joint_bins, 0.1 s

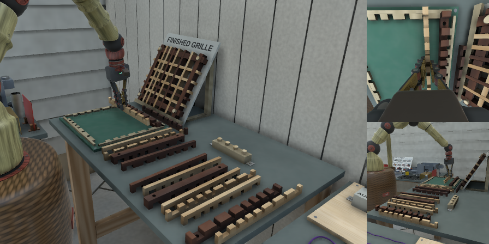R joints -60 39 24 68 -4 45 -49, 407 619 921, 8 3 -100, 93 37 9, 11. Torso joints 274. Base. Camera 277 -703 1386, 28 88 -39, 96 -29 2

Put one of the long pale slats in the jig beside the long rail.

128 129 128 127 128 127 128 0 128 128 128 128
